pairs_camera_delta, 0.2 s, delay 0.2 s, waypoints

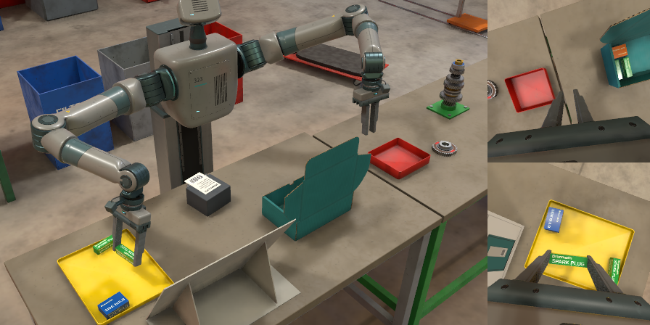R -352 275 1645, -16 90 40, -75 -37 55, 87. L 458 -119 2002, 6 86 50, -87 29 -40, 24. Base. Camera 1266, -1 -82 -57

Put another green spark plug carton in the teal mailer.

R: position x=+123 y=-62 z=+21 rotation rx=-0.1 ry=-17.3 rz=-11.8 grip=-10 | L: position x=+1 y=+0 z=+1 rotation rx=+0.1 ry=+0.0 rz=+0.0 | base forward=+0 left=+0 turn_left=-0.1
